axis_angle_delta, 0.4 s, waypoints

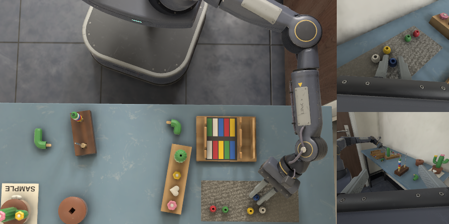R 356 -315 277, 34 93 -11, 94 -33 11, 110. L 578 584 31, 76 -33 -57, -40 -92 1, 19. Base. Camera 604 321 1434, -12 -5 -99, -34 94 0

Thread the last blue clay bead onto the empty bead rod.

right position: 0.0 0.0 0.0; rotation: 0.61 -0.79 -0.03 0.1
left position: 0.4 -5.9 6.3; rotation: -0.01 0.02 -1.00 3.9; gripper: 1.4
